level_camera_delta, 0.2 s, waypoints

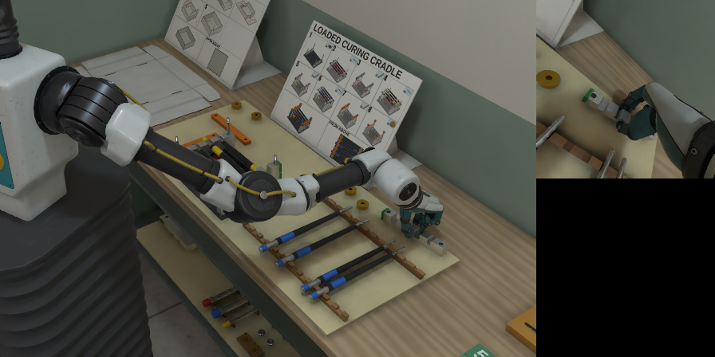R 326 1109 1314, 0 100 0, 74 0 67, 18, tips 15 29 124, 24 62 126, 7 62 125, -10 41 65, -21 39 59. Base. Camera 1138, 0 59 81, 100 0 0

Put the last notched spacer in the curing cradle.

R500500500500500500484t501509498i499496498m499497498r500500500l500501499
